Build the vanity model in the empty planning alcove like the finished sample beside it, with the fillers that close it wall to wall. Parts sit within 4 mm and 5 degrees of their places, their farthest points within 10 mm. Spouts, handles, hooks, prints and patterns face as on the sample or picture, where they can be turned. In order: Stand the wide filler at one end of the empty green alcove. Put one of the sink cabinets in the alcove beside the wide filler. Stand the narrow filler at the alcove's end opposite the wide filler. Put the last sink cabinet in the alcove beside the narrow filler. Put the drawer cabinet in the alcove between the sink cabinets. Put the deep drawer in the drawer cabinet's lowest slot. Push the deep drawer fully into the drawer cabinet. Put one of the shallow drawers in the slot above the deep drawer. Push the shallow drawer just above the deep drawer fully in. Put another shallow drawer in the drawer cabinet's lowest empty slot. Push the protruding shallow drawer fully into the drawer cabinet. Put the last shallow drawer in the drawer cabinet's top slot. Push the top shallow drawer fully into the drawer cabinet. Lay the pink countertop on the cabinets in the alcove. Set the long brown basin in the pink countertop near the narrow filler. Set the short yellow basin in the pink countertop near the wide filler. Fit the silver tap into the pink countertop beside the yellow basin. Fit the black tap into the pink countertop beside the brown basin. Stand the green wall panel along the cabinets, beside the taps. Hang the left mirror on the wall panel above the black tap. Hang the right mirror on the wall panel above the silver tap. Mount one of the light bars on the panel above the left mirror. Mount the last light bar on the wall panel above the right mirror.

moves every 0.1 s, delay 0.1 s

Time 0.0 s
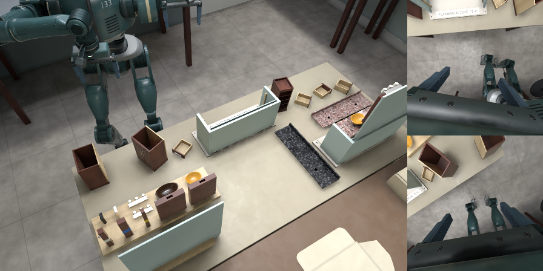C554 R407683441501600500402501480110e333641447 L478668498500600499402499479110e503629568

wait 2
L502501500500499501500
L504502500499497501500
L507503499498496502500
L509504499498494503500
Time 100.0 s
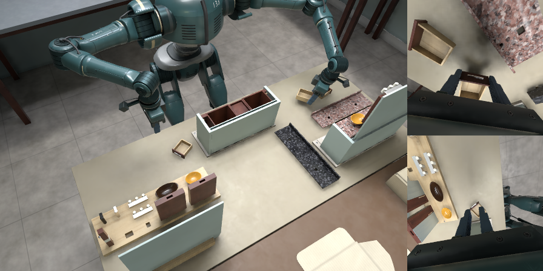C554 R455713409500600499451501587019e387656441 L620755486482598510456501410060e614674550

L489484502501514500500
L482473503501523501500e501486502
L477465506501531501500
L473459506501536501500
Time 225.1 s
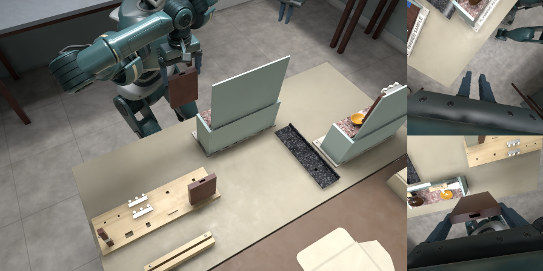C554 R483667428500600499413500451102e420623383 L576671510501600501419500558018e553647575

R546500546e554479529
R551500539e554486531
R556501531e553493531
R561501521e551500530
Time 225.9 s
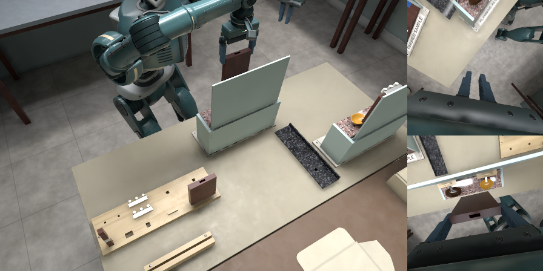C554 R529666451500600500413500451102e464616409 L576671510501600501419500558018e553647575

R560501501
R549506499
R535512497
R521515494
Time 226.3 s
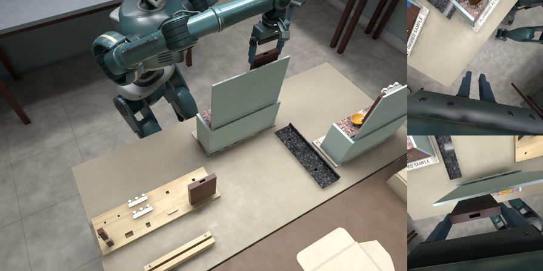C554 R551668452500600500413500451102e481625424 L576671510501600501419500558018e553647575

R511516494
R505511495
R502505498
hold
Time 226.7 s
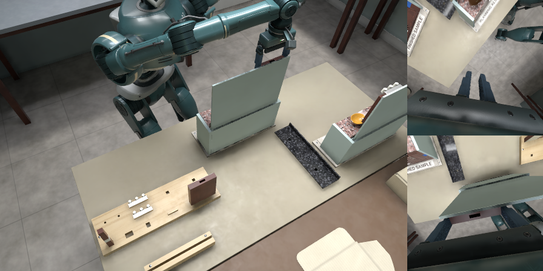C554 R556674450500600500413500451102e485630426 L576671509501600501419500558018e553647575

R500500500
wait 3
R500501499
R500503498
R499505499
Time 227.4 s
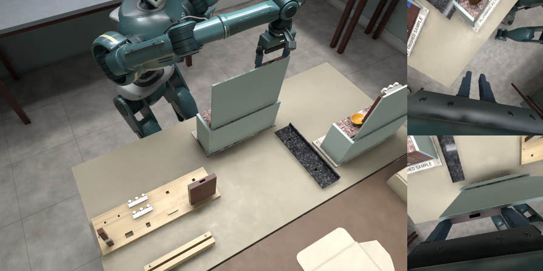C554 R556674449500600500413500451102e485630425 L576671510501600501419500558018e553647575

R499505500
R500505500
R500505499
R500505500
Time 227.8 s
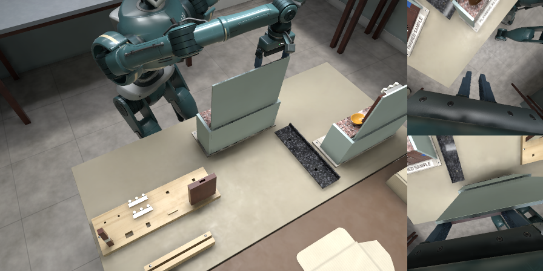C554 R556677449500600500413500451102e485631424 L576671510501600501419500558018e553647575

R500504500
hold
R500501500
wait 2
R500501500500501499510
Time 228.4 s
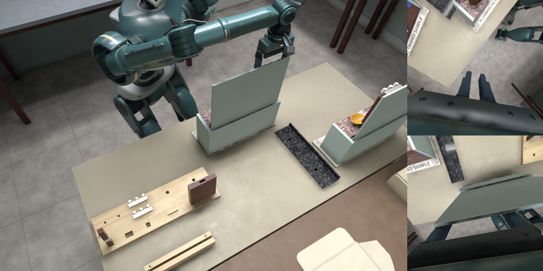C554 R556678449500600500413500452102e485631423 L576671510501600501419500558018e553647575

hold
R500501500500500500500
hold
R500495501
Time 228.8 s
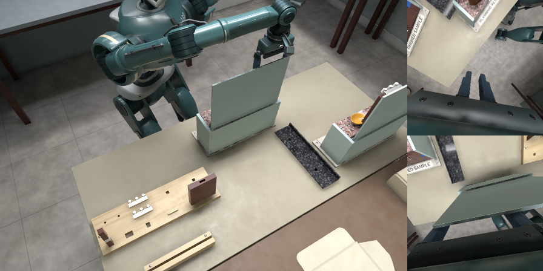C554 R555678449501600500412501452110e485631423 L576671510501600501419500558018e553647575

R500486500
R500475500
R500466500
R494465492
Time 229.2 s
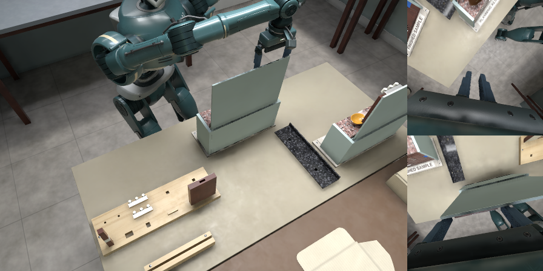C554 R555670449501600500412501452110e485630425 L576671510501600501419500558018e553647575

R482471476e482482484
R472480460e471480464
R467490452e465485455
R465497451
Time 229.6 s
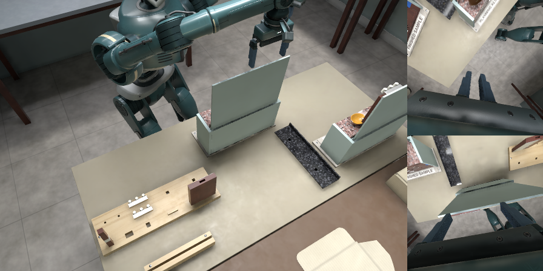C554 R547659437501600500412501452110e478623420 L576671510501600501419500558018e553647575

R464500451
R464500450
R464500450e461501466
R465502451e462503470
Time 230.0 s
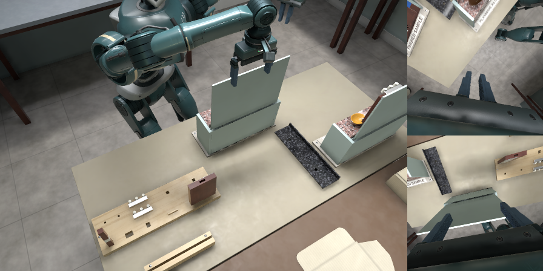C554 R532659415501600500412501452110e462621400 L576671510501600501419500558018e553647575

R465505451e462507472
R466513453e463511473
R468524456e465516475
R472535461e468520477
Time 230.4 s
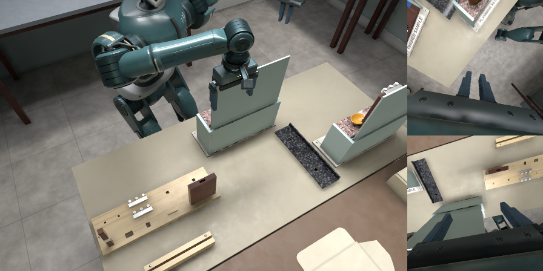C554 R517663394501600500412501452110e445624387 L576671510501600501419500558018e553647575

R477543467e473522479
R481549472e477524481
R483553476500500500500e480524484
R484555477e482524487
